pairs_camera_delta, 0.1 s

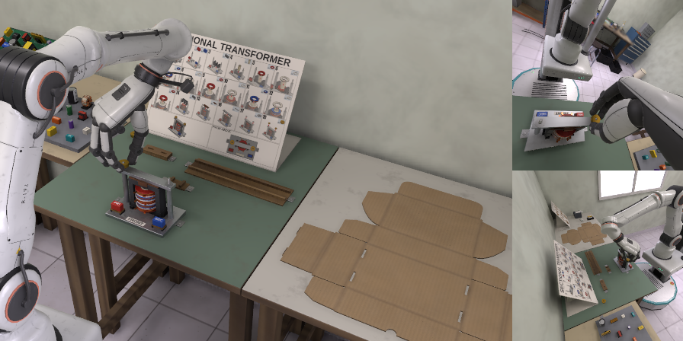R -303 -23 1319, -5 82 57, -83 28 -48, 14, tips 19 49 176, 34 83 177, 8 86 178, -15 61 79, -32 60 72. Base. Camera 899, 5 -81 -58

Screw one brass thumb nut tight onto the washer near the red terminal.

position x=+0 y=-1 z=+0 rotation rx=+0.6 ry=-0.4 rz=+0.3 grip=-14 thumb thumb_x=+4 thumb_y=+14 thumb_z=-4 index index_x=-2 index_y=-5 index_z=-2 middle middle_x=+0 middle_y=-5 middle_z=-2 ring ring_x=+0 ring_y=+0 ring_z=-1 little little_x=+1 little_y=+0 little_z=+0 | base forward=+0 left=+0 turn_left=+0.0
